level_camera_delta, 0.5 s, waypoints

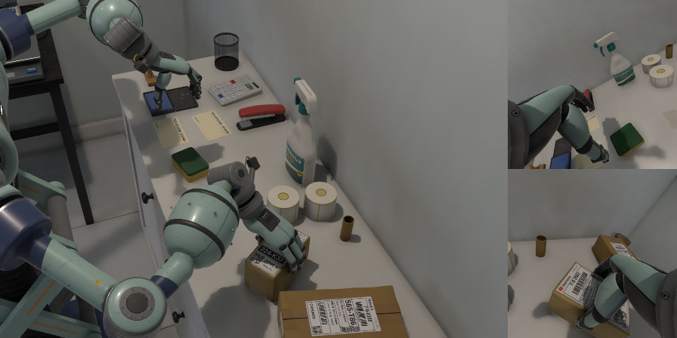R 72 939 762, 7 99 11, 83 0 -56, 76, tips 16 1 124, 21 92 125, 4 92 125, -13 91 122. L -168 792 1104, 0 100 0, -86 0 -52, 84, tips 15 3 124, 21 -96 125, 4 -96 126, -12 -97 121. Camera 1012, 1 68 74, 100 -2 0

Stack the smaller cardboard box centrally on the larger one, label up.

R500453500500500500483t500532498i499483500m500492499r500496500 L501501500500500500501t500501500i500500500m500500500r500499500
